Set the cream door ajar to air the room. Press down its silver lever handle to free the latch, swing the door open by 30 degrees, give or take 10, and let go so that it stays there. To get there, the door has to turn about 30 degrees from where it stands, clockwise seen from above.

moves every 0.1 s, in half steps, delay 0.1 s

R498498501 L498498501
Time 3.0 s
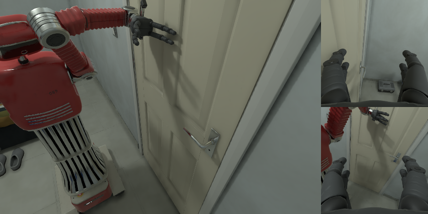C540 R390584322571516568570471435126t518426647i518574647m482574647r482426647e308639313 L496549406550511414416485448126t518574647i518426647m482426647r482574647e406540401

Le508508491
L500496503e520522480
Le530530473
Le532532473
R500496503 Le532532476
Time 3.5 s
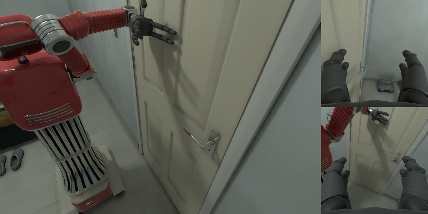C540 R390584322571516568570471435126t518426647i518574647m482574647r482426647e308639313 L496548406551511414416485448126t518574647i518426647m482426647r482574647e412546396

L500496497501500502500t500497500i500503500m500503500r500497500e531536474
L509488478508500504500t500494500i500506500m500506500r500494500e519532476
L520476457516498505500t500491500i500509500m500509500r500491500e509528478
L529466436524498509500t500490500i500510500m500510500r500490500e507528480
L535462424530496513500t500490500i500510500m500510500r500490500
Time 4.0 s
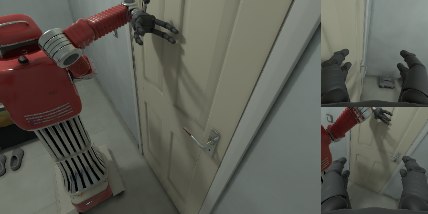C540 R390584322571516568570471435126t518426647i518574647m482574647r482426647e308639313 L499545399551521416417487446116t518566647i518434647m482434647r482566647e416553390

L540462420532496513500t500493500i500511500m500511500r500489500
L538464424533496510500t500495500i500511500m500511500r500489500
L538466424532494509500t500495500i500504500m500504500r500496500
L539470425530492507500t500494500i500504500m500504500r500496500
L536476428532490506500t500501500i500507500m500507500r500494500
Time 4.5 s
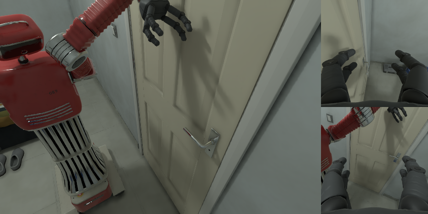C540 R390584322571516568570471435126t518426647i518574647m482574647r482426647e308639313 L510537376550552431420496440092t518555647i518447647m482447647r482553647e421556390

L535484434531488504500i500501500m500501500r500499500
L534492439530488500500t500501500i500501500m500501500r500499500
L533502445529486496500t500495500
L531514454528484491500t500488500i500515499m500515499r500485499
L527526462526482488500t500479499i500529497m500529497r500470497
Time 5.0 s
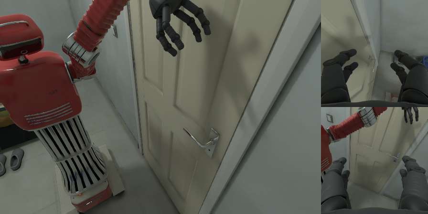C540 R390584322571516568570471435126t518426647i518574647m482574647r482426647e308639313 L520537359556571457429515432087t518553647i518450647m482450647r482550647e432555395

L522534473524482485500t500497500i500501500m500501500r500499500
L520540480524482482500t500506499i500487500m500487500r500513500
L515538486520484483500t500511500i500481501m500481501
L508534491515488486500
L506526498512490489500
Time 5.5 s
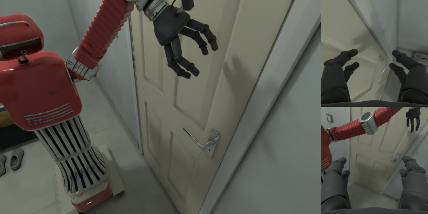C540 R390584322571516568570471435126t518426647i518574647m482574647r482426647e308639313 L527548353571568482444539427082t518549647i518451647m482451647r482549647e434565389

L503518500508492491500r500501500
hold
hold
L500496503
hold
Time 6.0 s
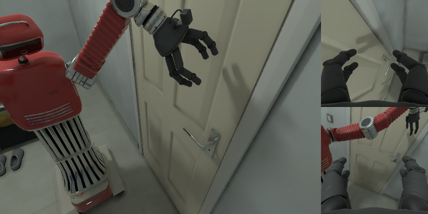C540 R390584322571516568570471435126t518426647i518574647m482574647r482426647e308639313 L528551353575565489449546427084t518550647i518450647m482450647r482551646e432571385

hold
Le508510501
Le520520503
Le528520504
Le526518505
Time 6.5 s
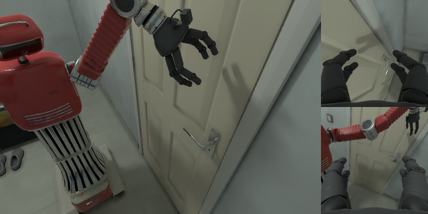C540 R390584322571516568570471435126t518426647i518574647m482574647r482426647e308639313 L528551353575565489449546427084t518550647i518450647m482450647r482551646e435573385

Le525516506
Le526516508
Le527514510
Le528512511
Le527512512
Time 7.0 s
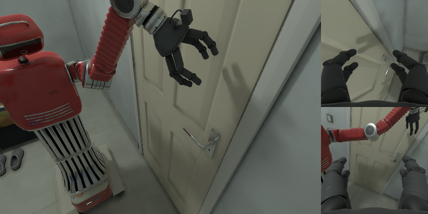C540 R390584322571516568570471435126t518426647i518574647m482574647r482426647e308639313 L528551353575565489449546427084t518550647i518450647m482450647r482551646e442577387

L500496503e526512515
Le517504510
L500498503
hold
hold
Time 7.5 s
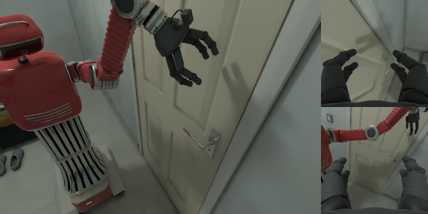C540 R390584322571516568570471435126t518426647i518574647m482574647r482426647e308639313 L528551353575565489449546427084t518550647i518450647m482450647r482551646e447579389

hold
L496520501506500498500t500498500i500501500m500501500r500498500
L491546502514500495500t500495500i500504500m500504500r500495500
L490574497521500494500t500492500i500508500m500508500r500492500
L489588498524500495500t500490500i500510500m500510500r500490500
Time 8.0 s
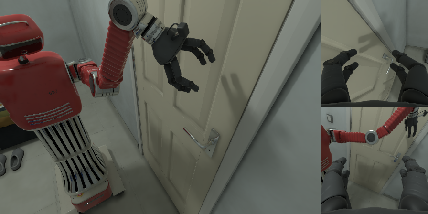C540 R390584322571516568570471435126t518426647i518574647m482574647r482426647e308639313 L527559353576564493450552430079t518547647i518452647m482452647r482548646e447586387

L487594502525500494500t500492500i500510500m500510500r500495500
L486596505526500495500t500494500i500505500m500505500r500495500e486602485
L488596504525500496500t500500499r500498500e475594486
L488596507526500498500t500493499i500511499m500511499r500487499e463590488
L488596511526500498500t500499500i500501500m500501500r500499500e466588495
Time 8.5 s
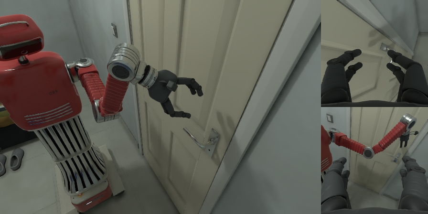C540 R390584322571516568570471435126t518426647i518574647m482574647r482426647e308639313 L524586354579560507453569445061t518538646i518461647m482461647r482540646e444614382

L490594513524500499500t500498500i500503499m500503499r500497500
L492592516523500500500t500502500i500496500m500496500r500503500
L490594517522500503500t500502500i500498500m500498500r500501500
L492582516520500503500
L494568515517500502500
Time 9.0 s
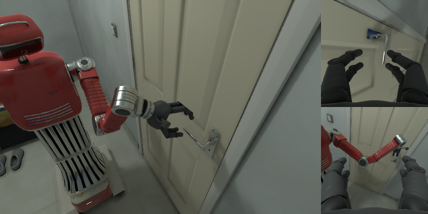C540 R390584322571516568570471435126t518426647i518574647m482574647r482426647e308639313 L521614358579557521452580464057t518537646i518464646m482464646r482536646e436641386

L495550514512500503500
L497534510510500503500
L496516505
hold
L498498501
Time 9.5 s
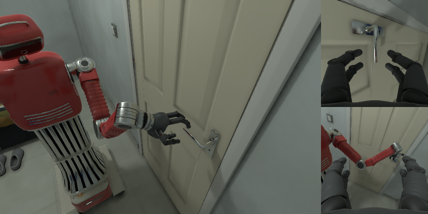C540 R390584322571516568570471435126t518426647i518574647m482574647r482426647e308639313 L520623360579557525451582470057t518537646i518464646m482464646r482536646e435647388

hold
hold
hold
L500494503
L498492504
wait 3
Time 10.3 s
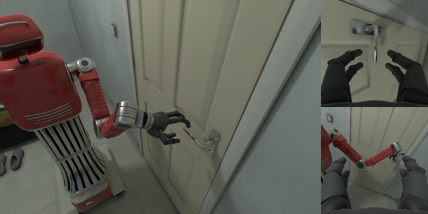C540 R390584322571516568570471435126t518426647i518574647m482574647r482426647e308639313 L520623360579557525451582470057t518537646i518464646m482464646r482536646e435647388

L515508506t500497500i500503500m500503500r500497500
L534518512t500493500i500507500m500507500r500493500
L548528517t500490500i500510500m500510500r500490500
L549534518t500489500i500512500m500512500r500488500
L545534516t500489500i500512500m500512500r500489500
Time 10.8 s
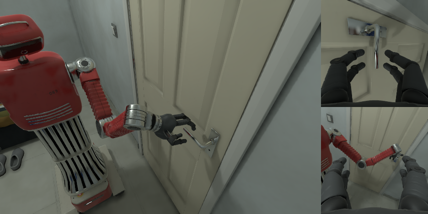C540 R390584322571516568570471435126t518426647i518574647m482574647r482426647e308639313 L528628362578557525450582470043t518529646i518471647m482471647r482529646e438648390

L539534515t500489500i500512500m500512500r500489500
L531530512t500499500i500502500m500502500r500498500
L522522509t500495499i500508498m500508498r500491498
L514514505t500498500i500502500m500502500r500499500
L507510502t500496500i500504500m500504500r500496500
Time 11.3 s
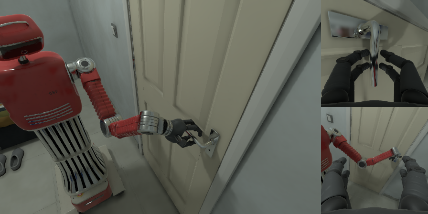C540 R390584322571516568570471435126t518426647i518574647m482574647r482426647e308639313 L537636365578557525451582470020t518519646i518483646m482483646r482517646e441651394

Lt500497501r500498501
Lt500496499i500507498m500507498r500493498
Lt500500501i500501500m500501500r500500501
Lt500498499i500502499m500502499r500498499
L498500501t500500501i500498501m500498501r500502501
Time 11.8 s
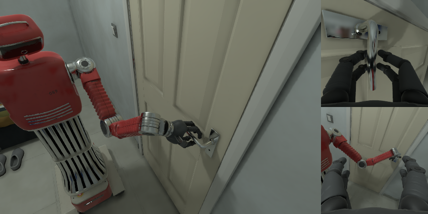C540 R390584322571516568570471435126t518426647i518574647m482574647r482426647e308639313 L538638365579557525451582470012t518515647i518487646m482487646r482514646e442652395

L497512500
L498524497499500498500
L501530494488500491500
L506532491478500487500
L508530487471500482500
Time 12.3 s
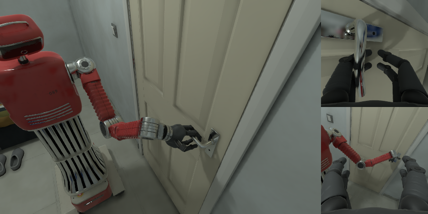C540 R390584322571516568570471435126t518426647i518574647m482574647r482426647e308639313 L538644364581555522454582465012t518514647i518486646m482486646r482514646e440655396

L510532483467500480500
L513532480467500480500
L514528479468500481500
L514522479471500482500
L512520479475502484500i500502500
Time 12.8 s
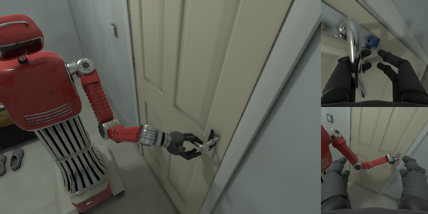C540 R389584322571516568570471435126t518426647i518574647m482574647r482426647e308639313 L542651358590544507468574441014t518514647i518484647m482486646r482514646e435664401

L503512480484504489500
L488506481491506492500i500503500
L466502475496510491500i500504500
L443502468500516490500
L420498463503522490500i500506499e454540522
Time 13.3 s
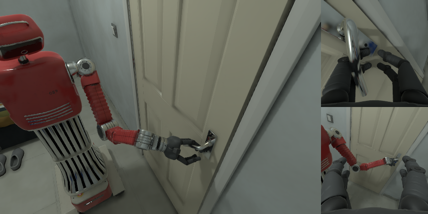C540 R390584322571516568570471435126t518426647i518574647m482574647r482426647e308639313 L537652352594534494471570434016t518514647i518482647m482486646r482514646e428671404

L404494462506528491500i500507499
L400492467508528491500
L396490471510530490500i500506498
L395490474508530491500
L395492477506532491500i500504499e455534539
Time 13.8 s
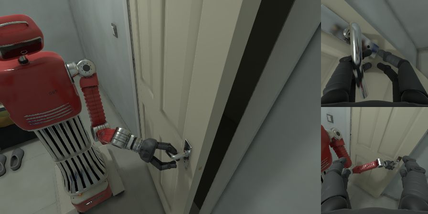C540 R390584322571516569570471435126t518426647i518574647m482574647r482426647e308639313 L509650343591528470460576448011t518514647i518487646m482486646r482514646e414681412

L396492478500532490500e458534547
L396496478496534491500i500502500e459532551
L402496479493532490500e463528550
L407498483491530492500i500501500e469526551
L418498487492526493500
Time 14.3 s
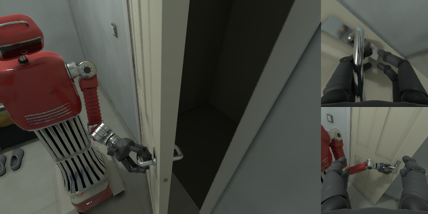C540 R390584322571516569570471435126t518426647i518574647m482574647r482426647e308639313 L485648337582520446453577457011t518514647i518487646m482486646r482514646e405688422

L424498489492524493500
L435496494494522495500i500501500
L445496497495518496500i500499500m500499501
L456498498495516496500
L465498496496512498500m500498501
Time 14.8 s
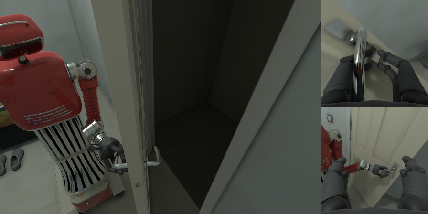C540 R390584322571516569570471435126t518426647i518574647m482574647r482426647e308639313 L466647335570513430448577462011t518514647i518487646m482486646r482514646e399692432

L476498498499508498500i500498500
L484498499499506498500
L493498500
hold
hold
L496492508510500500500t500502499i500499500m500498500r500502500
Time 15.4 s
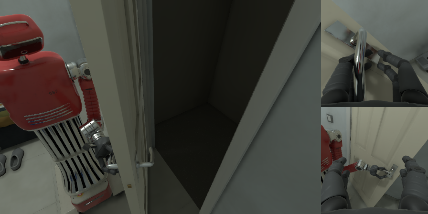C540 R390584322571516568570471435126t518426647i518574647m482574647r482426647e308639313 L461647334566512426447577465013t518514647i518485646m482485647r482514646e399693436

L492484516524500502500t500505499i500495500m500494500r500505500e526494478
L489478518531502502500t500508500i500492500m500490500r500508500e531488464
L486474518533502500500t500510500i500489500m500487499r500510500e524482452
L486474515531502502500t500511500i500488500m500484499r500512500
L490476513527502502500t500511500i500488500m500483498r500512500
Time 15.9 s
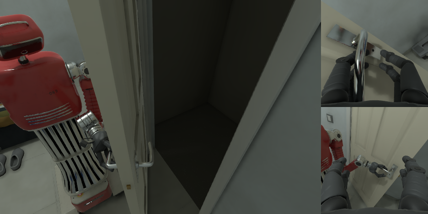C540 R390584322571516568570471435126t518426647i518574647m482574647r482426647e308639313 L459643338565530430446583485031t518524647i518477646m482474647r482523646e405689425

L491480512520500503500t500511500i500488500m500482498r500512500
L491480512516498501500t500511500i500488500m500481498r500512500
L489480516508498497500t500512500i500488500m500481498r500512500
L487476522502496493500t500512500i500488500m500482499r500512500
L479474528504494489500t500512500i500488500m500492501r500512500
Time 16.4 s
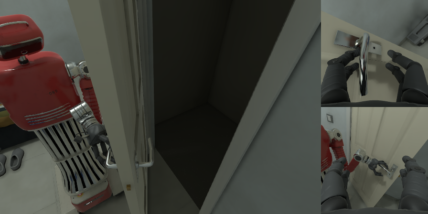C540 R390584322571516568570471435126t518426647i518574647m482574647r482426647e308639313 L456639341565540435446584497062t518539646i518461647m482451644r482539646e407686419

L471472532505492486500t500511500i500488500m500495502r500512500
L464474532505490484500t500511500i500488500m500499502r500512500
L458478531507488480500t500510500i500489500m500497502r500511500
L455480524509484478500t500507500m500498501r500508500e497502502
L457482510509482478500
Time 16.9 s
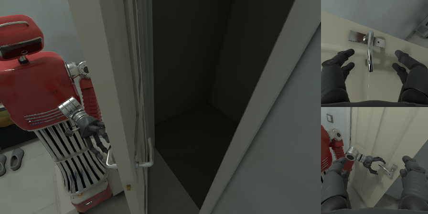C540 R390584322571516568570471435126t518426647i518574647m482574647r482426647e308639313 L448632350575533442458591498098t518557647i518443647m482440646r482556647e405687419

L462484489509482478500
L463486470507480480500
L470488460505482484500
L476490458503486488500e509478466
L484494465501492492500e516480471
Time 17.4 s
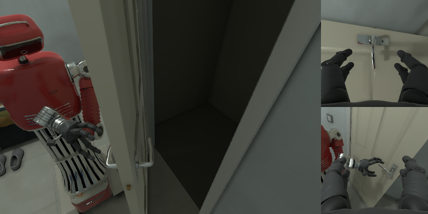C540 R390584322571516568570471435126t518426647i518574647m482574647r482426647e308639313 L438629346589521459477597499105t518561647i518440647m482439646r482561647e403684413

L490496473502494496500
L495496486
hold
hold
L498498501499500498500
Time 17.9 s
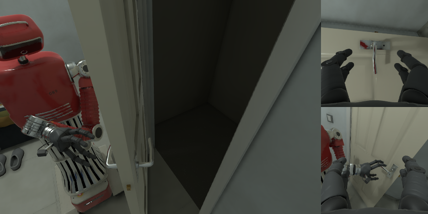C540 R390584322571516568570471435126t518426647i518574647m482574647r482426647e308639313 L436628340592518464481598499105t518561647i518440647m482439646r482561647e404680408

L498498501
L500498503500500500500
hold
hold
hold
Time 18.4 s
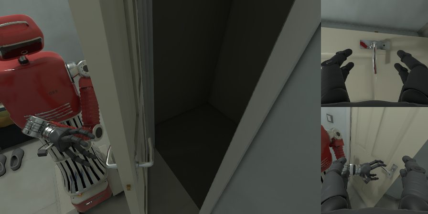C540 R390584322571516568570471435126t518426647i518574647m482574647r482426647e308639313 L436628340592517464481598499105t518561647i518440647m482439646r482561647e404680409

hold
hold
hold
hold
hold
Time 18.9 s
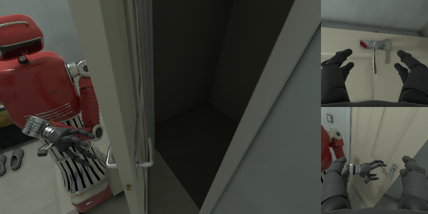C540 R390584322571516568570471435126t518426647i518574647m482574647r482426647e308639313 L436628340592517464481598499105t518561647i518440647m482439646r482561647e404680409

hold
hold
hold
hold
hold
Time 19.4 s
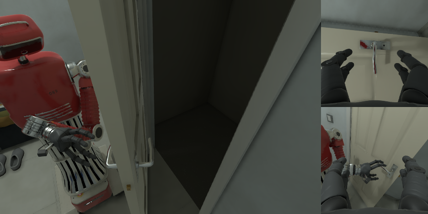C540 R390584322571516568570471435126t518426647i518574647m482574647r482426647e308639313 L436628340592517464481598499105t518561647i518440647m482439646r482561647e404680409

done
